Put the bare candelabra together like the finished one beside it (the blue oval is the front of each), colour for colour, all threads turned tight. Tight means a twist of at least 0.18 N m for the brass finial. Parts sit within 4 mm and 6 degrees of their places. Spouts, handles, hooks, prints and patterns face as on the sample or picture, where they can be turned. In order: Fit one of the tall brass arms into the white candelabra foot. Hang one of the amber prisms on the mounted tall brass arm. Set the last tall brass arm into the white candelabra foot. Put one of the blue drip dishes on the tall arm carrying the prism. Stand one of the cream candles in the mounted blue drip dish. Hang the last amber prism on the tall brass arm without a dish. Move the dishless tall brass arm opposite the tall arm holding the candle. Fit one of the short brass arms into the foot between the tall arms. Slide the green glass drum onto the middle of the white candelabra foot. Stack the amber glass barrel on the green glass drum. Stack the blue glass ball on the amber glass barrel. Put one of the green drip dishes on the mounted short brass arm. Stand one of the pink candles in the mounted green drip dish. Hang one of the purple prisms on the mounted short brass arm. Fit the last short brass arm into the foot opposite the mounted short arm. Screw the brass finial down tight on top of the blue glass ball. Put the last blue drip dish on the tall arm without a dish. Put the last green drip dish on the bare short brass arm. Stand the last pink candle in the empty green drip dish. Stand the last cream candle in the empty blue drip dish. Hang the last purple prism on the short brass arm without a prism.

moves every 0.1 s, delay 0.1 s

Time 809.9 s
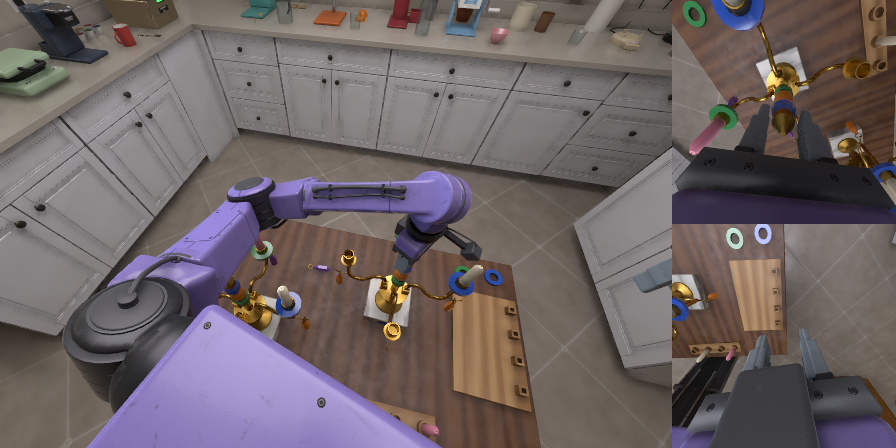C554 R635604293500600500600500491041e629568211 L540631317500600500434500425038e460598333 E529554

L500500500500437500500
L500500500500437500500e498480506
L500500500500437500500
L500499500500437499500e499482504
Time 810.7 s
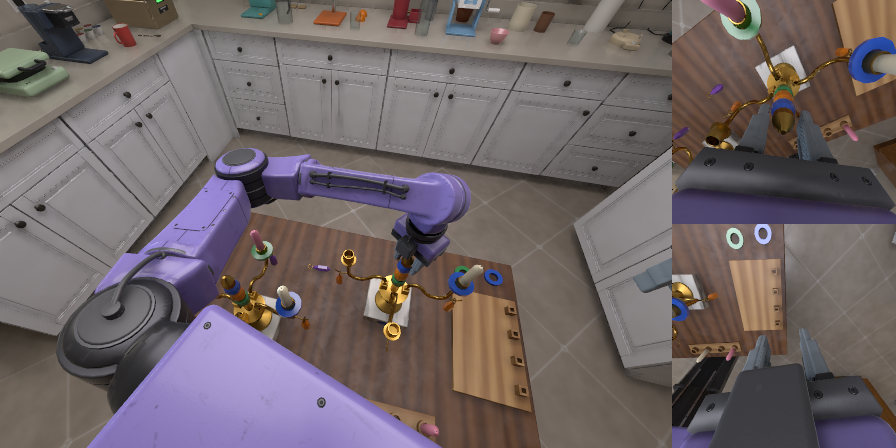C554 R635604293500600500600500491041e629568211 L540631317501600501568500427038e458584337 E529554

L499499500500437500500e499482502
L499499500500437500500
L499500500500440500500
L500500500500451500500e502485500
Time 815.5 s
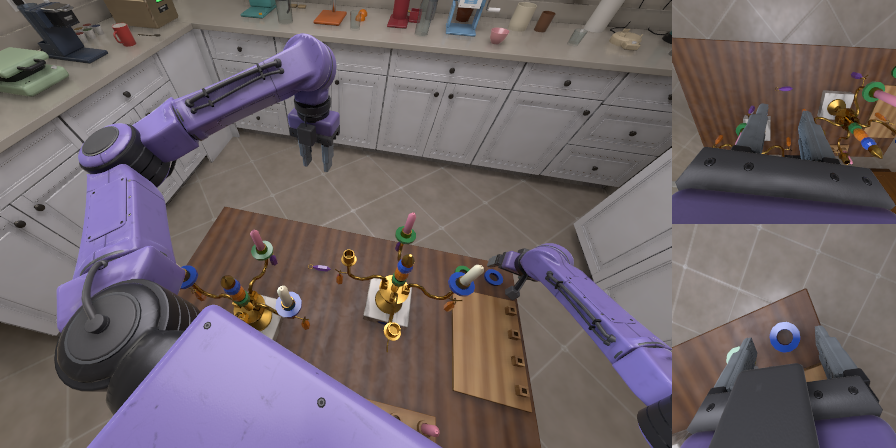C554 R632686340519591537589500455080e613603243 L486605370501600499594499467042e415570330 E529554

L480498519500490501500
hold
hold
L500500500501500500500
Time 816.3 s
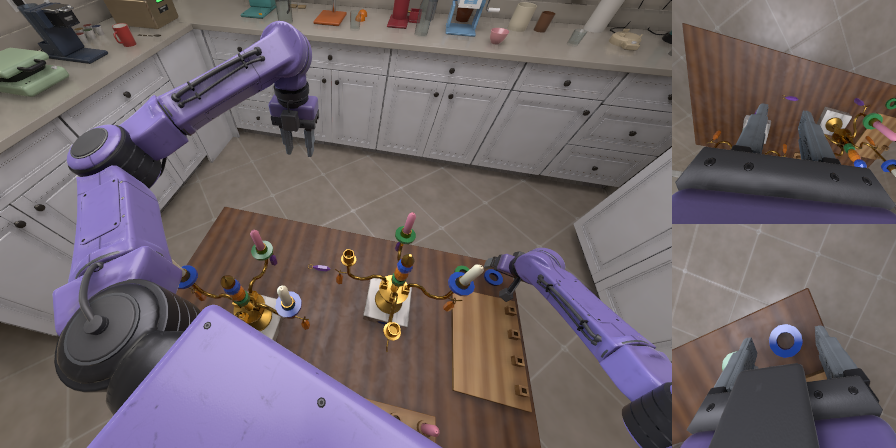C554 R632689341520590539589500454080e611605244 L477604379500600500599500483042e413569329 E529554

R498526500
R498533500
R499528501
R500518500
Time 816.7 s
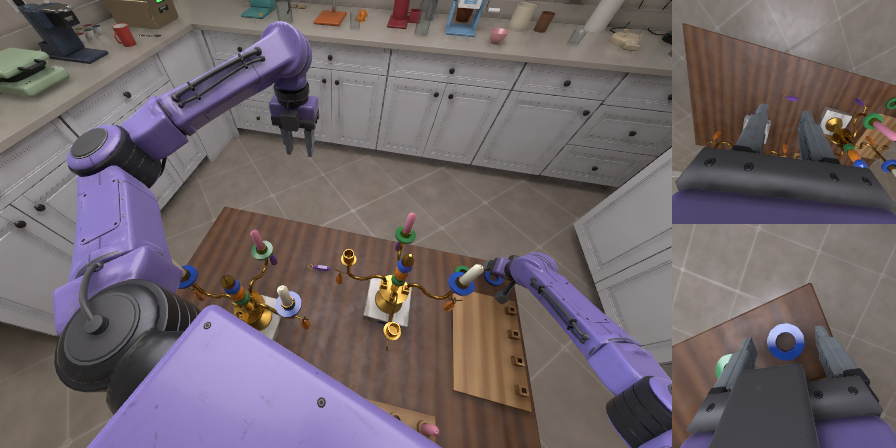C554 R631696341520590539589500454080e608607247 L477604379500600500599500483042e413569329 E529554

hold
hold
hold
R500500500500500500460
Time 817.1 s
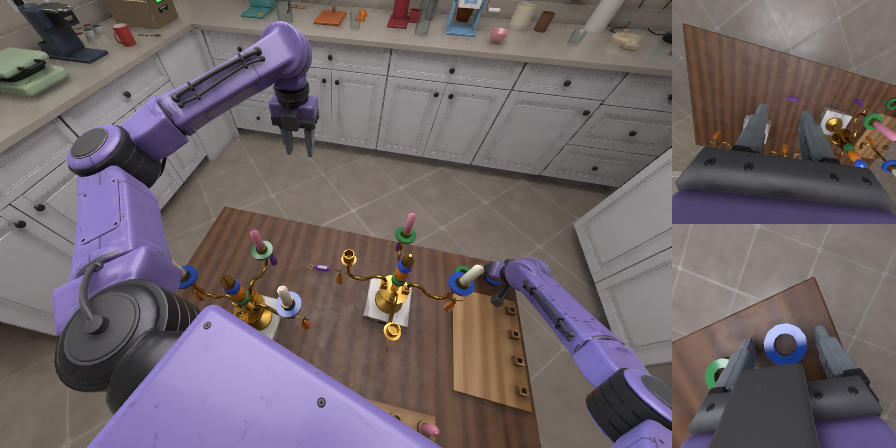C554 R631701341520590539589500454080e605609249 L477604379500600500599500483042e413569329 E529554

R500500500500500500460
R500500500500500500460
R500500500500500500460
R500499500500500500490
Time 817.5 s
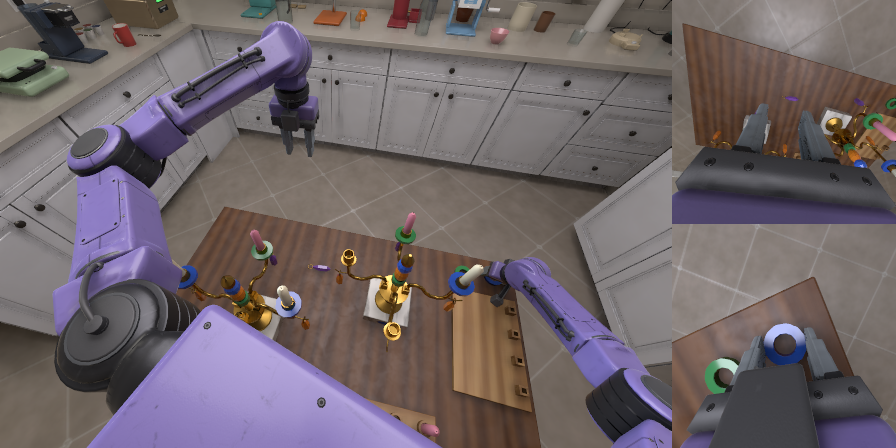C554 R631701341520590539589500455053e605609249 L477604379500600500599500483042e413569329 E529554

R500499500500500500490
R500499500500500500490
R500500500
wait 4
R500484500
R500468500e520487486
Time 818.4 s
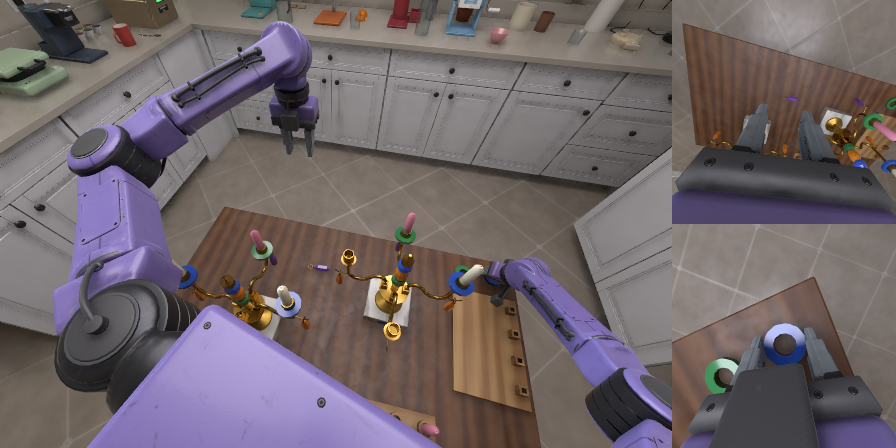C554 R631701341520590539589500454053e604609249 L477604379500600500599500483042e413569329 E529554

R500447500e528479479
R499434499
R497424499
R495420499e525467481
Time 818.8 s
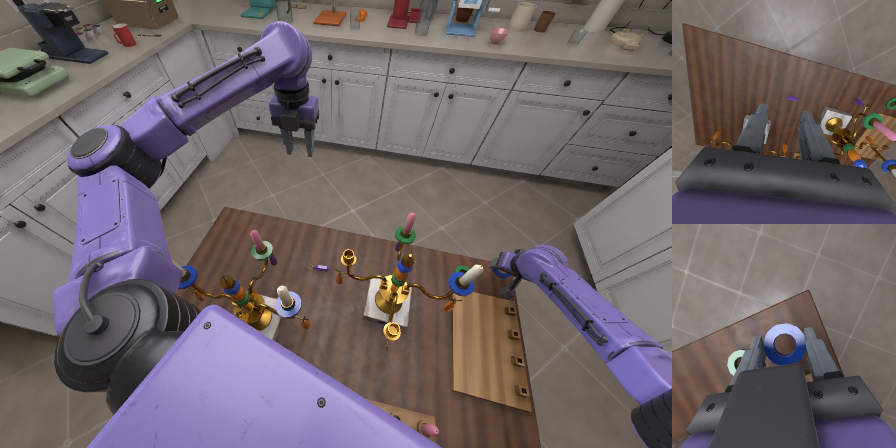C554 R631683341520590539589500454053e612603243 L477604379500600500599500483042e413569329 E529554

R490419499500499500500e520470485
R486419499500498500500
R479421498
R472424496499498500500e510471493
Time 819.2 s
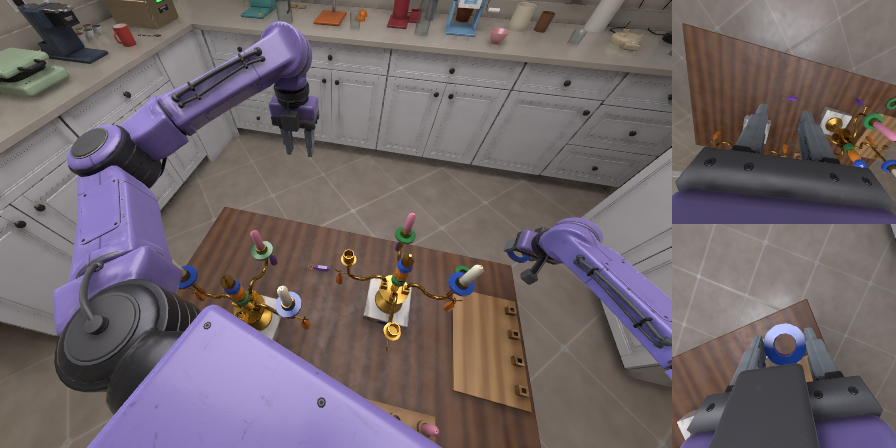C554 R628656341520590540590500455053e620592237 L477604379500600500599500483042e413569329 E529554

R461430495499497500500e506475499
R451436495499497500500e503477502
R441445494499497500500e500478507
R434454493499497500500e497480512
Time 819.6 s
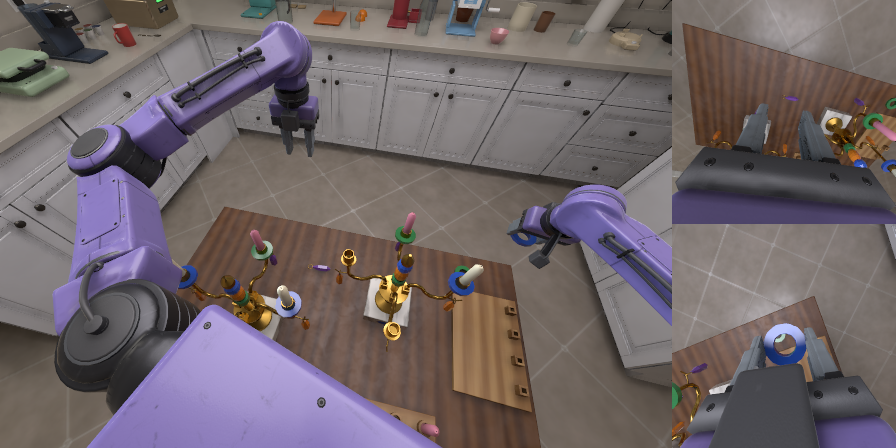C554 R615632339519590540591499458053e623583235 L477604379500600500599500483042e413569329 E529554

R428463493499497500500e494481517
R424470493499496500500e491483521
R421477492499496500500e486483528
R419481492499496499500e483486531
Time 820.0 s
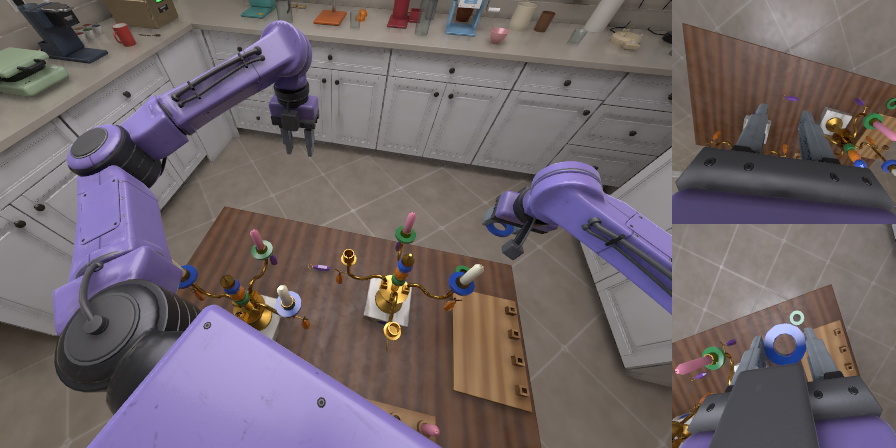C554 R591620337518590540592499461053e622576240 L477604379500600500599500483042e413569329 E529554

R419485491e478485534
R419488491500497500500e474484536
R419490492500497500500e470484537
R419491492500496500500e465484538
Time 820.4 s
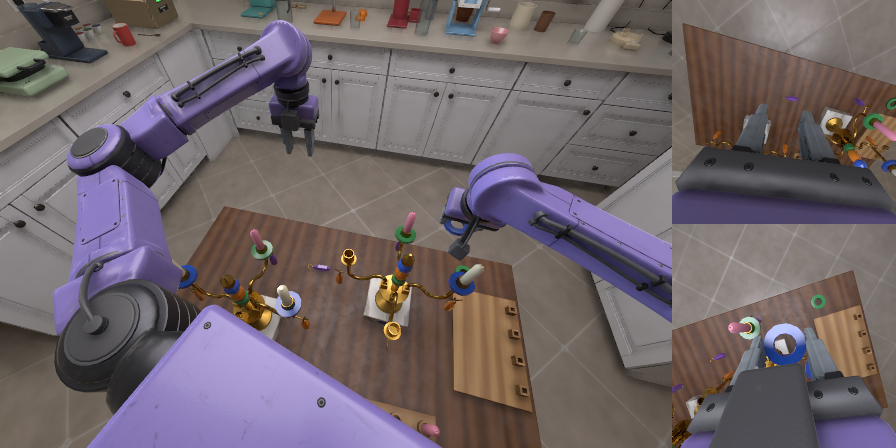C554 R563614334517590540593498465053e615571251 L477604379500600500599500483042e413569329 E529554

R419494491500496500500e458484539 L500500500
R419495491500496500500e454484537
R419498491500496500500e448486536
R420501491500496500500e444488533
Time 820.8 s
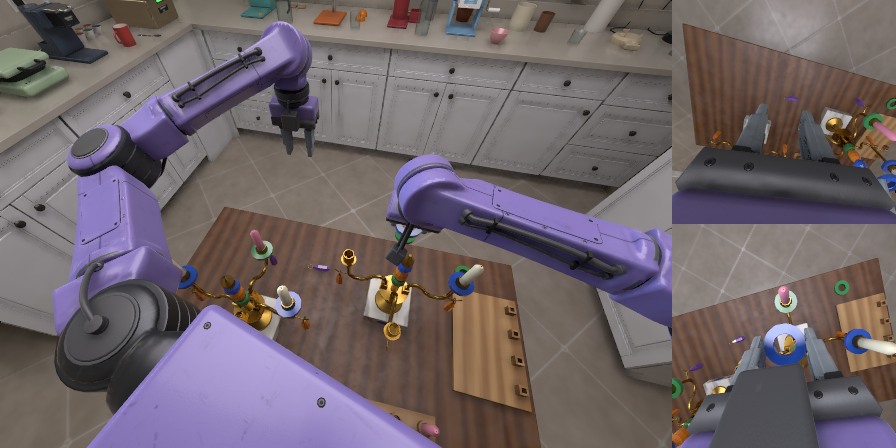C554 R536613331516590541595497469053e601566264 L477604379500600500599500483042e413569329 E529554

R426507492500496500500e446495528
R437515492500496500500e452501522
R457522494500496500500e466510515
R476525497e483514508
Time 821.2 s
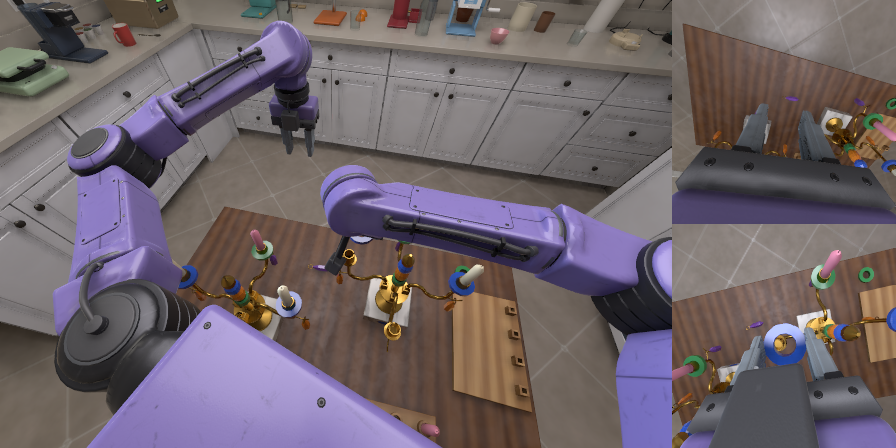C554 R512616328515590541596496473053e583563274 L477604379500600500599500483042e413569329 E529554

R490520499
hold
hold
R500500499
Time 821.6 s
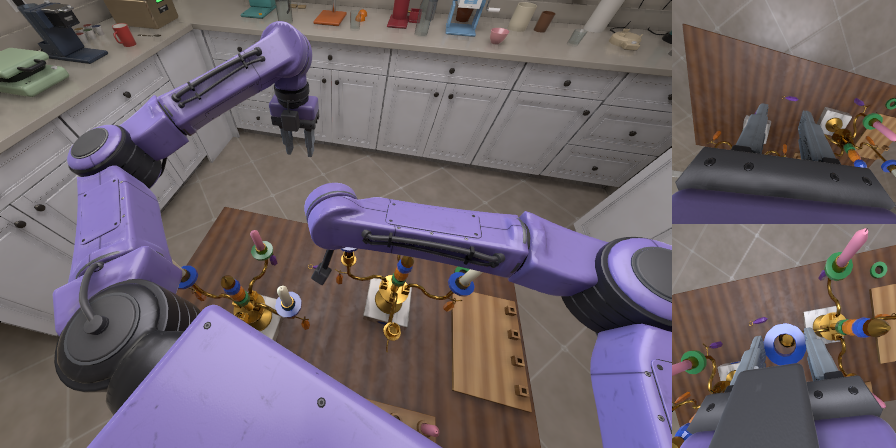C554 R507622328514590541597497474053e578567276 L477604379500600500599500483042e413569329 E529554

hold
hold
R501512500
R502524500500500499500e500514501
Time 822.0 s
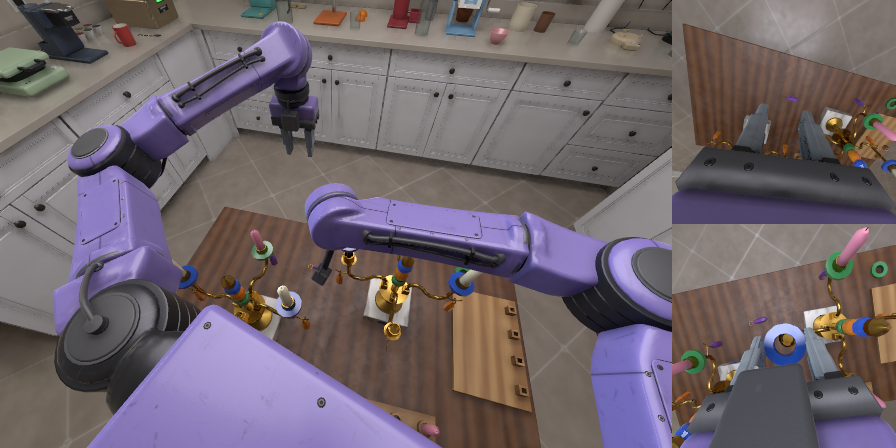C554 R507622327514590541597497474053e579567276 L477604379500600500599500483042e413569329 E529554

R502531499
R501529499
R500519499
hold
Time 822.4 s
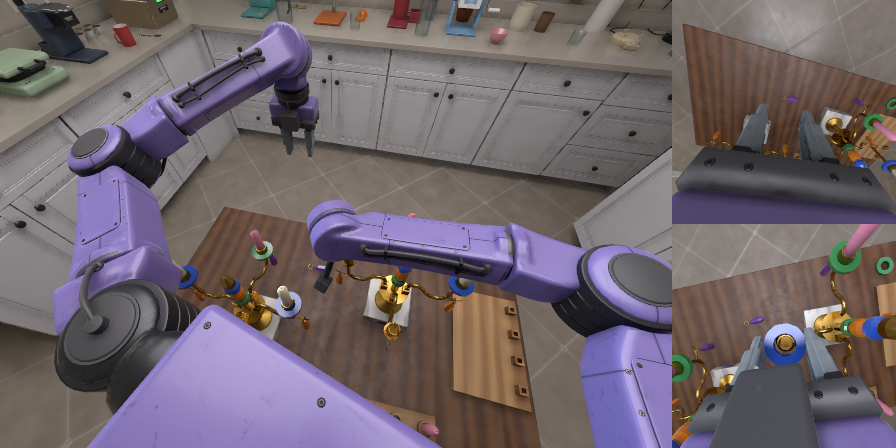C554 R508632327515590541597496474053e578571277 L477604379500600500599500483042e413569329 E529554

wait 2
R501500500
hold
R501501500
R500503500
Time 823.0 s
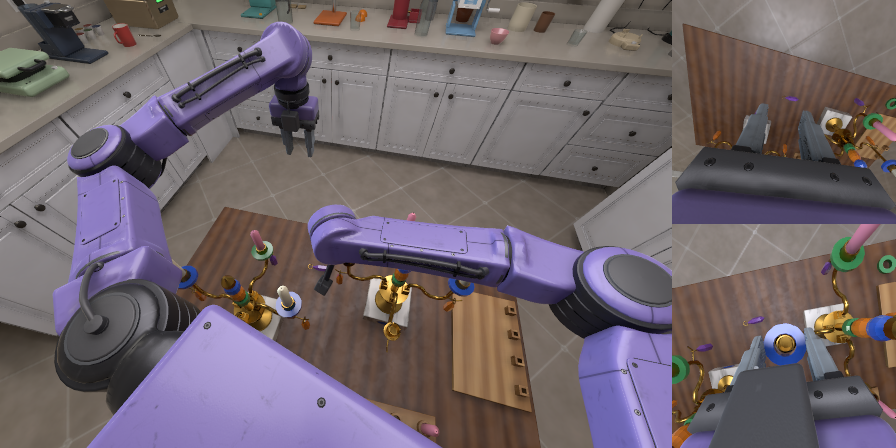C554 R508633327515590541597496474053e578572277 L477604379500600500599500483042e413569329 E529554

R500506500499500499500
R500507500
R500507500
R500506500
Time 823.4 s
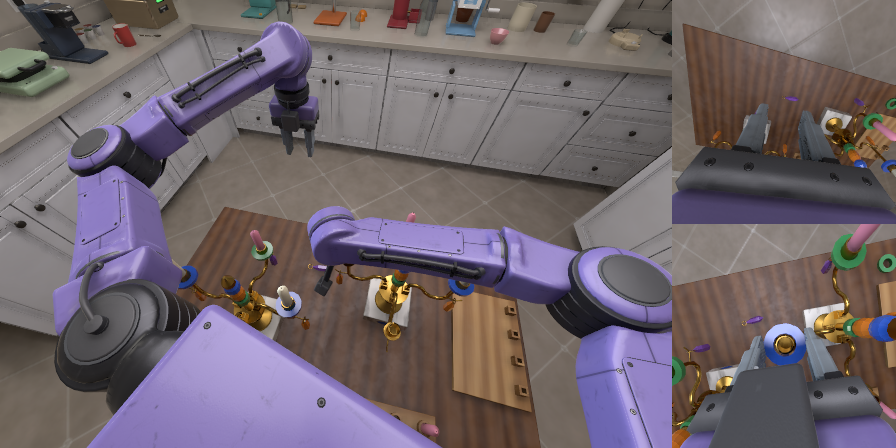C554 R508635327516590540597495474053e577573277 L477604379500600500599500483042e413569329 E529554

R501507500e503507499
R501507500
R501507500
R501507500
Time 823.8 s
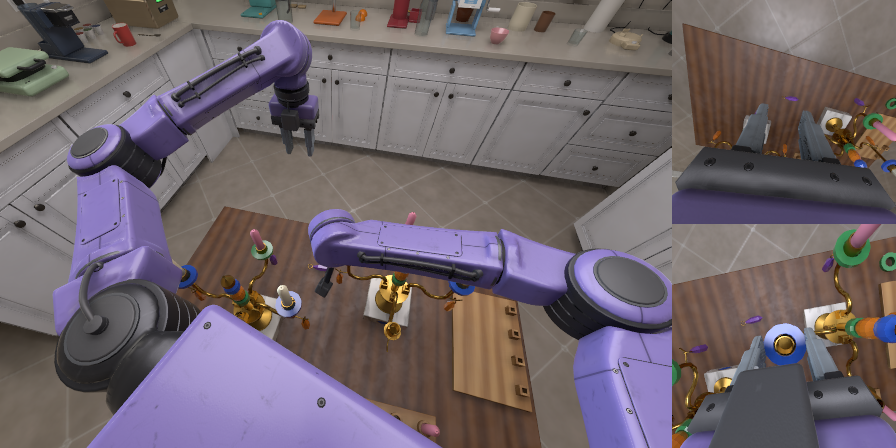C554 R508637327515590540597495474053e577574277 L477604379500600500599500483042e413569329 E529554

R501507500
R501507500
R501507500
R500507500
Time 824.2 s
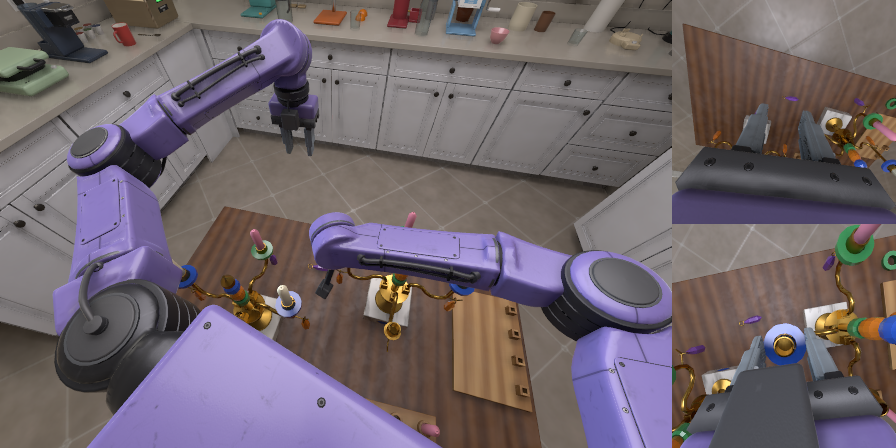C554 R508639327516590540597495474053e577575277 L477604379500600500599500483042e413569329 E529554

R500506499
R500504499
hold
R501502500
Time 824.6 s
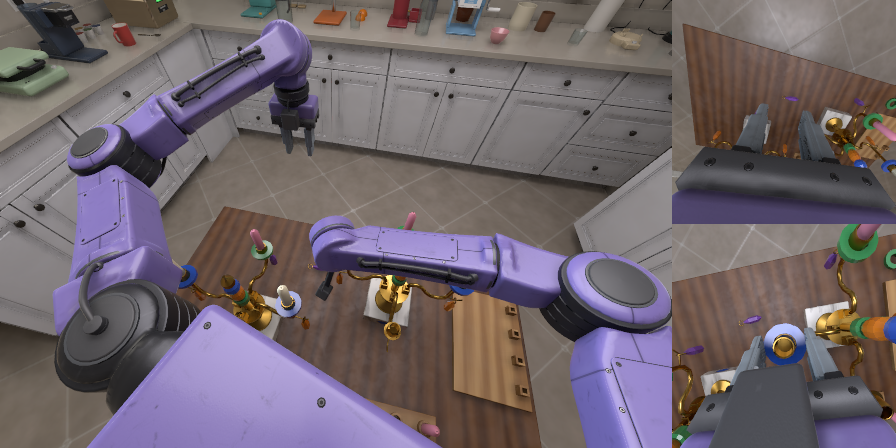C554 R508641327515590541597495474053e577576277 L477604379500600500599500483042e413569329 E529554

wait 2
R501501500500500500517
R500498499
R499488494e501494500
R496474489e502487500
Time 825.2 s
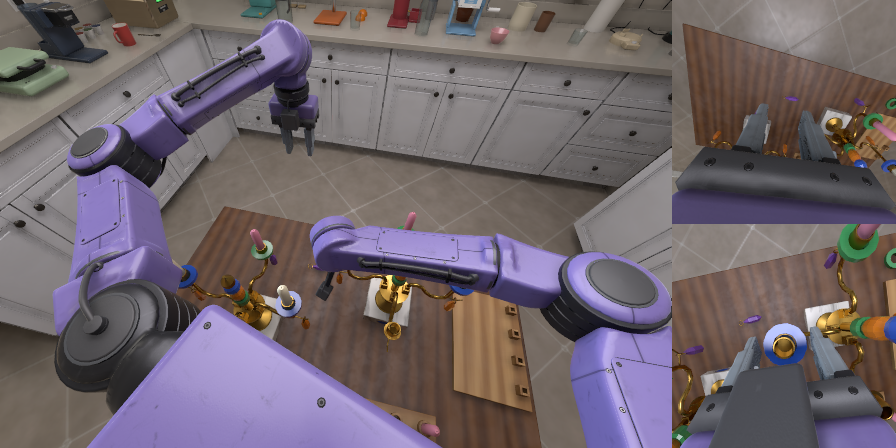C554 R508641327515590540597495474070e577576277 L477604379500600500599500483042e413569329 E529554

R495463485e503480499
R497457484e504474498
R505451482e512468494
R515446481500499500510e521466489
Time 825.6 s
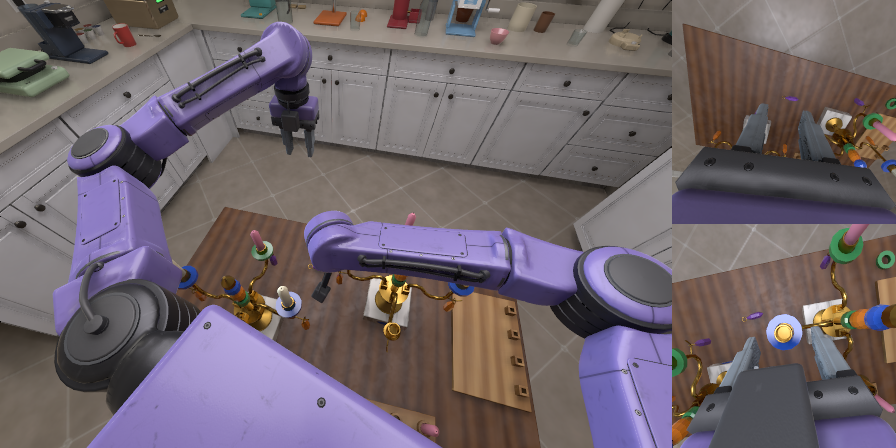C554 R507631323515590541597495474070e578571277 L477604379500600500599500483042e413569329 E529554

R533444480e535467481
R550448480500499501500e550473471
R565458483e561484462
R574470488e564495455
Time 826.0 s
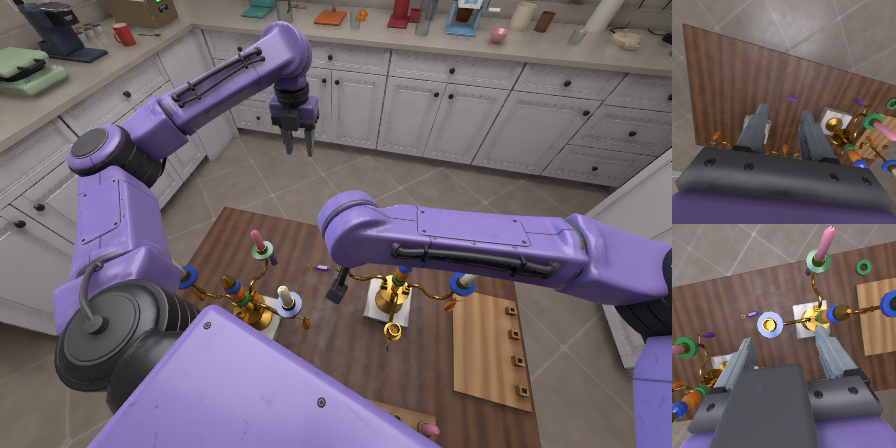C554 R516613317514590541597496476080e589560271 L477604379500600500599500483042e413569329 E529554

R580483496500500500500e562510451
R582494502500499500500e557521448
R582506508e550530448
R582515512e541532449
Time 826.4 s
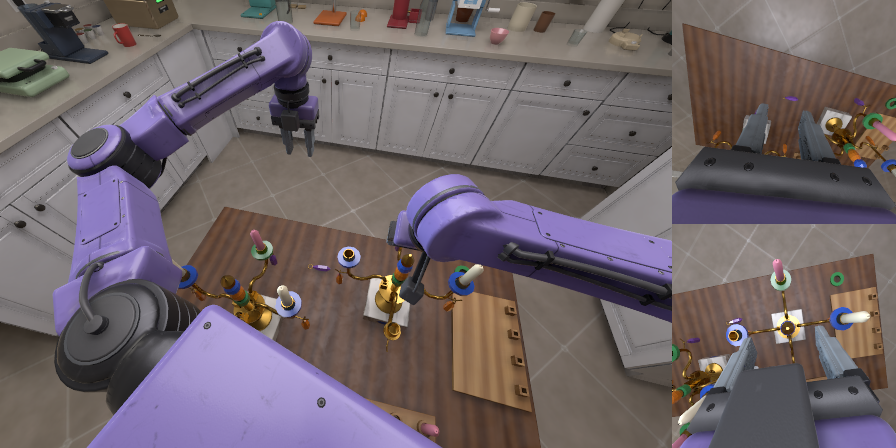C554 R541605315512590542597498477080e610561256 L477604379500600500599500483042e413569329 E529554

R579524516500500500500e532535454
R575532519e524534458
R570539522500500500500e516533466
R565546524500500500500e510530474
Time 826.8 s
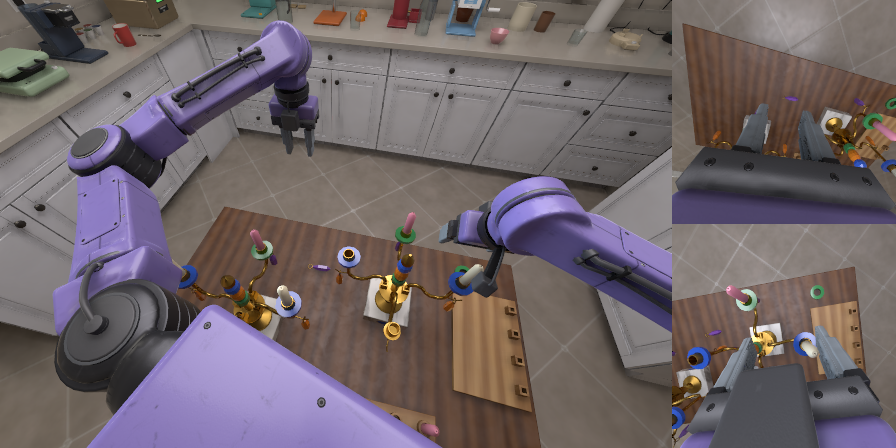C554 R567611320511590542597498477080e622573240 L477604379500600500599500483042e413569329 E529554

R560552525e505529481
R555557526500499500500e501527489
R549562526e497528496
R542566527501499500500e494529501
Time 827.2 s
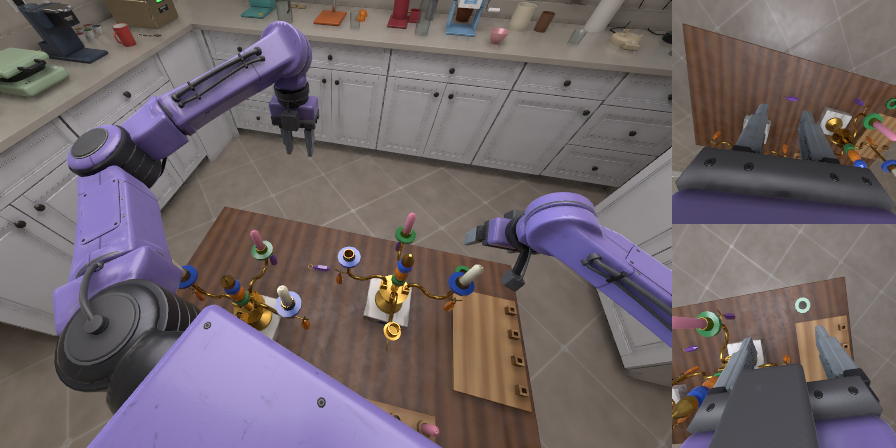C554 R588628328511590541598499478080e624583233 L477604379500600500599500483042e413569329 E529554

R535570526e490530508
R530574525501500501500e487529512
R523577523e483530516
R518578521e479532519
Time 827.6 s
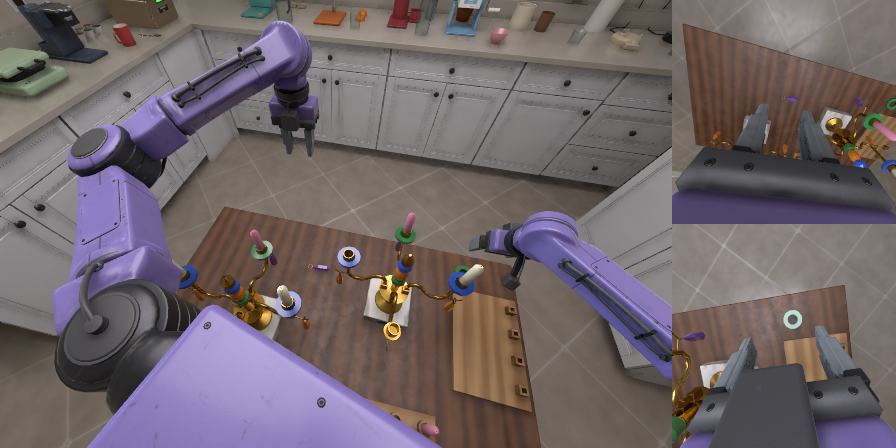C554 R602651337510590542598499479080e621592235 L477604379500600500599500483042e413569329 E529554

R512577517
R508573514
R504562509
R501547505e481520511
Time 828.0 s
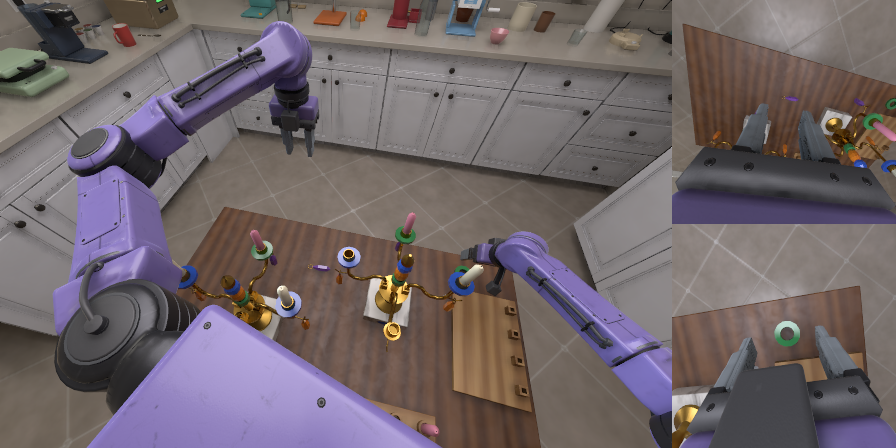C554 R607677343509591541598500479080e614603241 L477604379500600500599500483042e413569329 E529554

R499528502
hold
R499504501501500500500
hold
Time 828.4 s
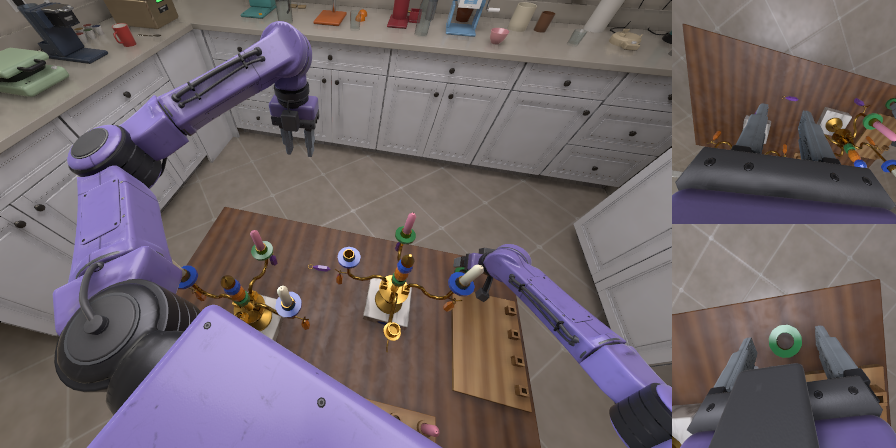C554 R608689345509590542598500479080e609608244 L477604379500600500599500483042e413569329 E529554

hold
hold
R499513499
R498525498
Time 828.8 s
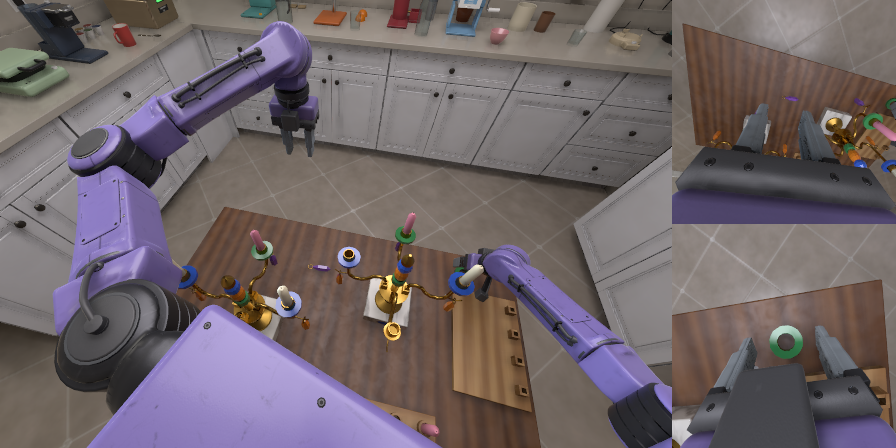C554 R608690345509590543598500479080e609608244 L477604379500600500599500483042e413569329 E529554

R498532498
R499528499
R499518500
hold
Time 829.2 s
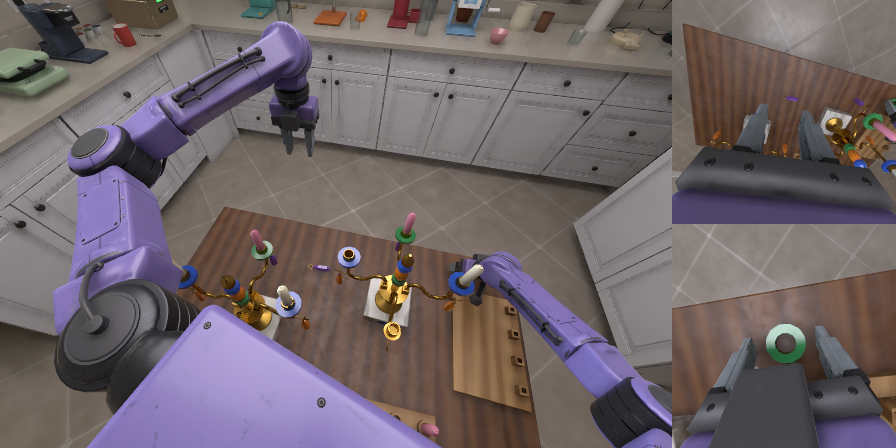C554 R607699345509590543598500479080e605611246 L477604379500600500599500483042e413569329 E529554

hold
hold
R501500500500500500460
R501500500500500500460
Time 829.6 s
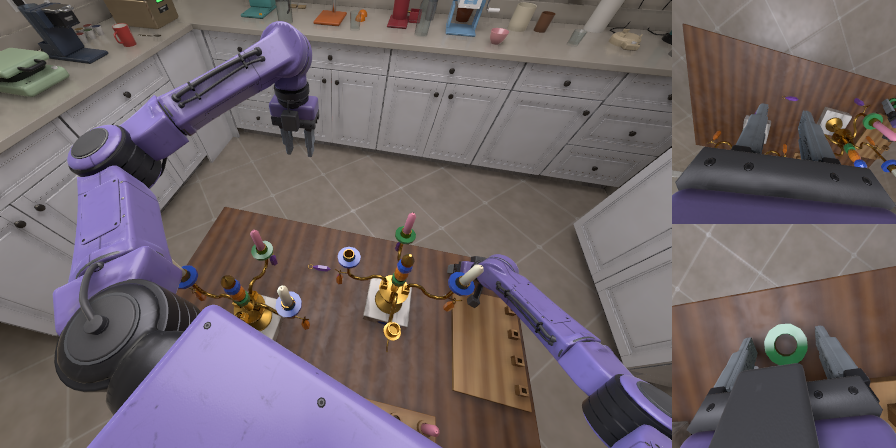C554 R607701345509590543598500479080e604612247 L477604379500600500599500483042e413569329 E529554

R500500500500500500460
R500500500500500500490
R500500500500500500490
R500500500500500500490
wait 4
R500487499500498500500
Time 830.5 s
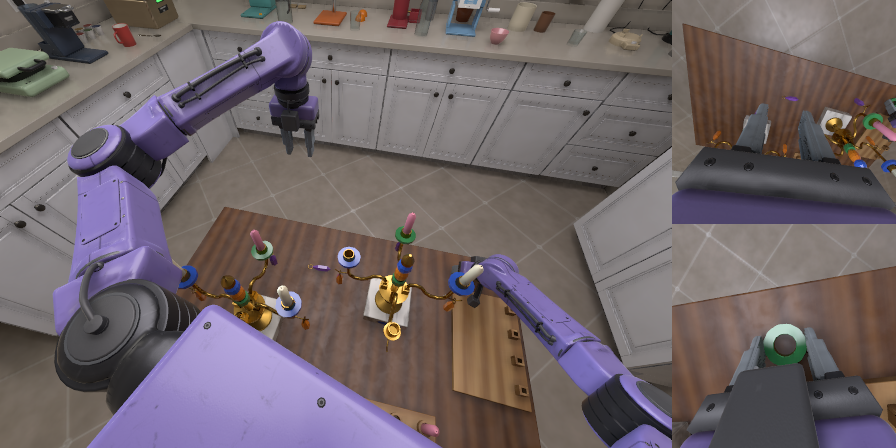C554 R607701345509590543598500479054e604612247 L477604379500600500599500483042e413569329 E529554

R500474495500495500500e517492487
R501464483500488500500e529487472
R501461467500480500500
R499458449500472500500
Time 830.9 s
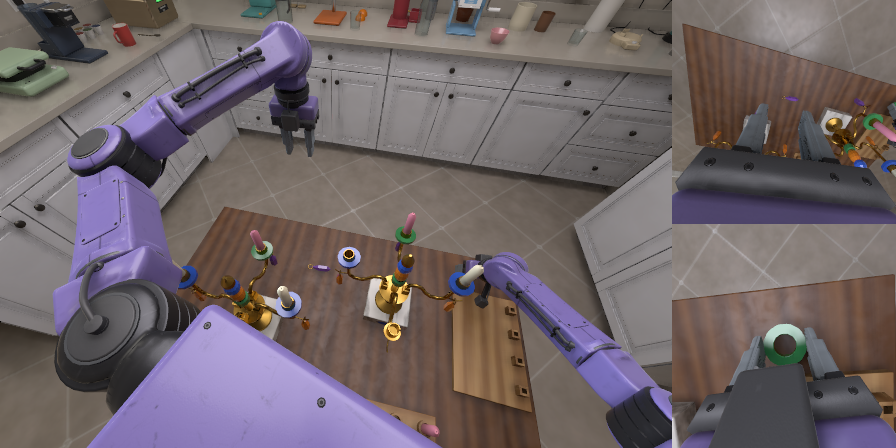C554 R607693341506590543599500487054e609609243 L477604379500600500599500483042e413569329 E529554

R496457437499466500500
R490457430499463500500e533469433
R485458430499461500500e525469435
R480458433499461500500e517472441
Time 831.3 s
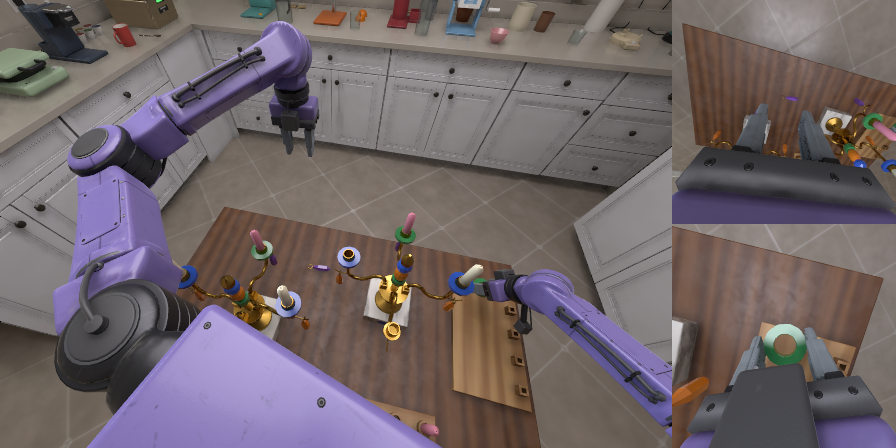C554 R606679321490590542597499525054e622600224 L477604379500600500599500483042e413569329 E529554

R476459437499460500500e511473449
R471460442499460500500e506476457
R467461446499460500500
R463461451499460500500
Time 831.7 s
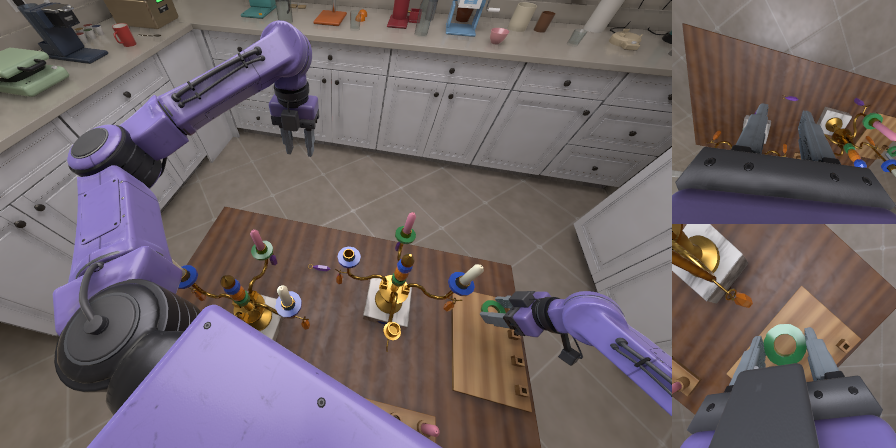C554 R598665300474591533576498565054e627591205 L477604379500600500599500483042e413569329 E529554

R459462456499460501500
R455462462499460501500
R451463467499461500500
R447464473500460500500
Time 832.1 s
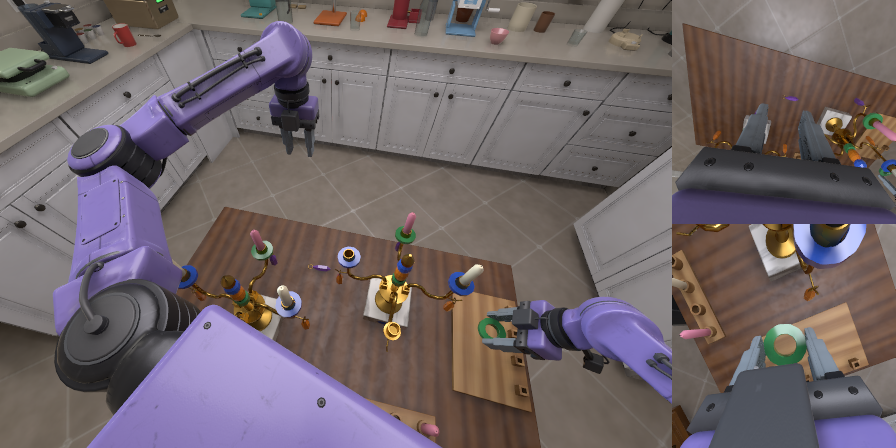C554 R584652285462591518539499592054e628584197 L477604379500600500599500483042e413569329 E529554

R444465479500460500500e502503525
R440466485500460500500
R438468491500461500500
R435470498500461500500
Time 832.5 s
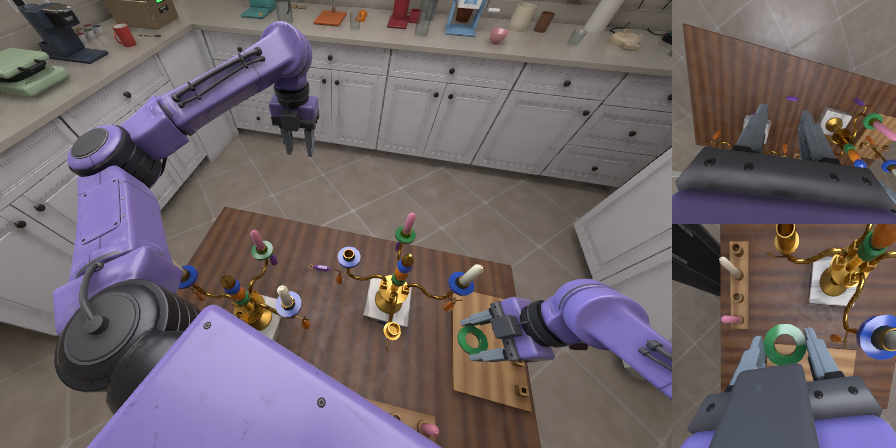C554 R565640278459591499494498600054e629584204 L477604379500600500599500483042e413569329 E529554

R433473503500461500500e487506580
R432477509500462500500e477504588
R435484513500464500500e468503586
R448494514500469500500e466504571
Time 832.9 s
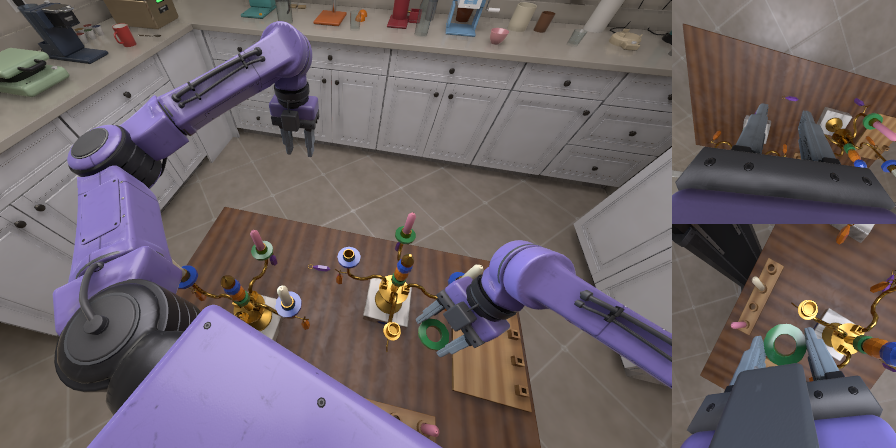C554 R543631280464591481451499587054e625586229 L477604379500600500599500483042e413569329 E529554

R462503511501475500500
R479506507501485501500
hold
hold
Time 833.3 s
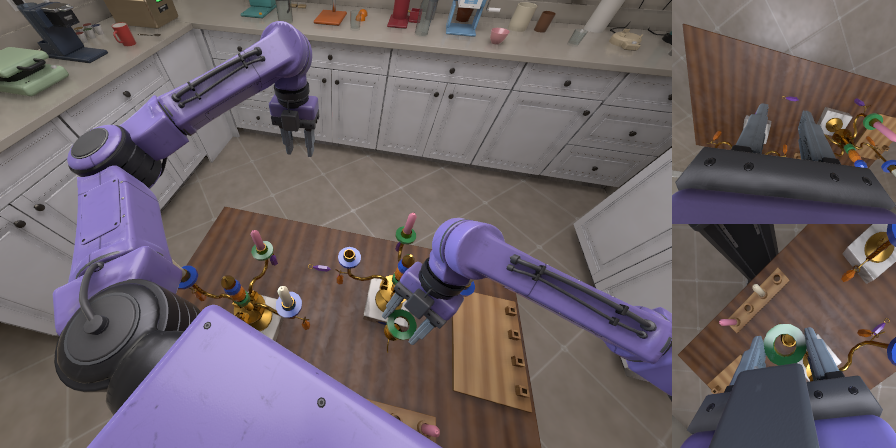C554 R531632283470591472429499571054e615587249 L477604379500600500599500483042e413569329 E529554

hold
R500499500500500500500
hold
R500506501
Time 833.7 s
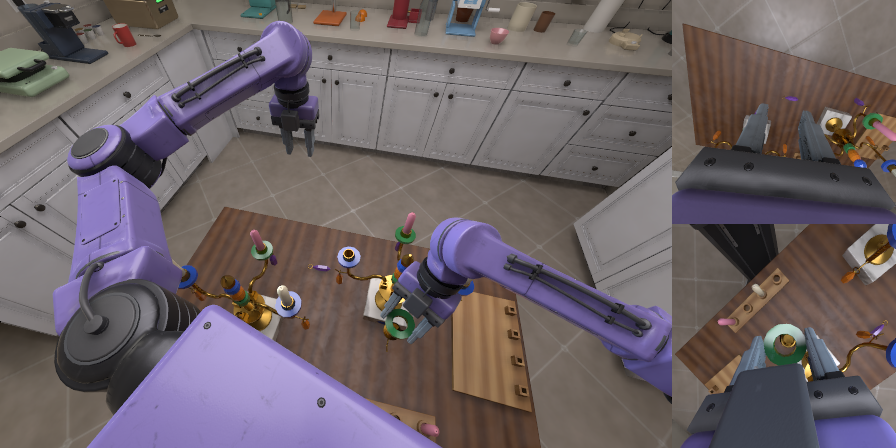C554 R530632283470591472429498570054e614588249 L477604379500600500599500483042e413569329 E529554

R500518501
R500527501
R500530502
R500524502e497516497
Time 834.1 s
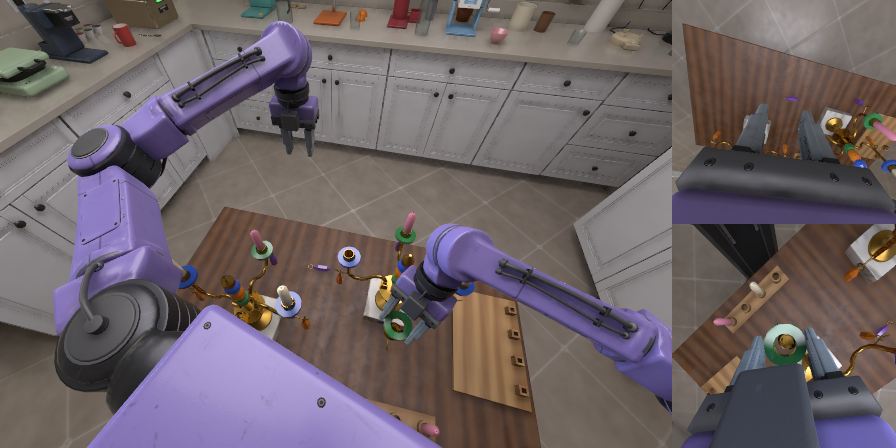C554 R530638284470591472429498570054e614590249 L477604379500600500599500483042e413569329 E529554

hold
R499505500
hold
hold
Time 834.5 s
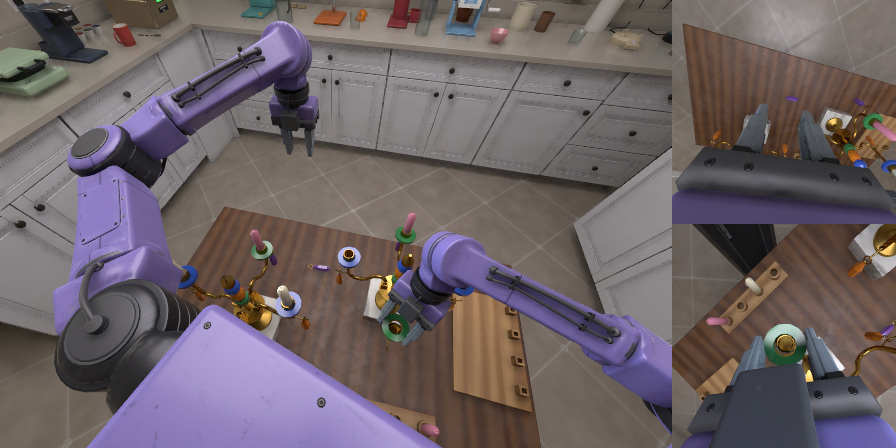C554 R530642284470591472429498570054e613594248 L477604379500600500599500483042e413569329 E529554

hold
R500500500
R500502500
R501504501500500501500
R501506500
R501507500
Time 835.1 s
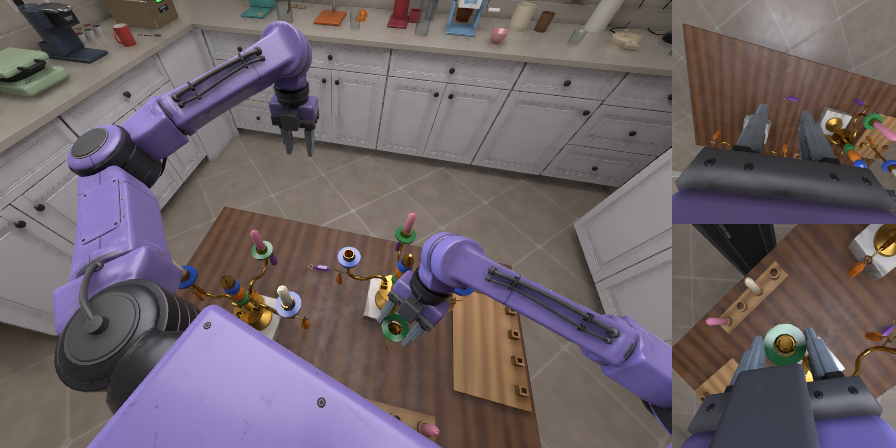C554 R530643284470591472429498570054e613594248 L477604379500600500599500483042e413569329 E529554

R500507500
R500507500
R500507500
R500507500
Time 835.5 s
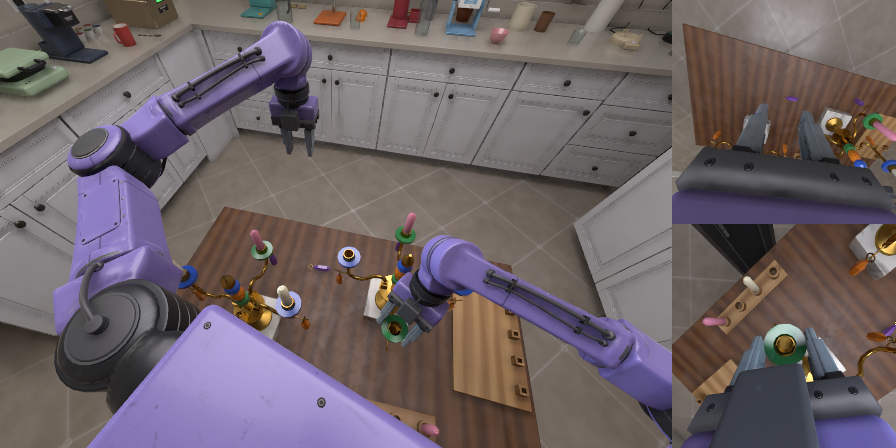C554 R530646284469591472429498570054e613596248 L477604379500600500599500483042e413569329 E529554

R500507501
R500507501
R500507500
R500508500
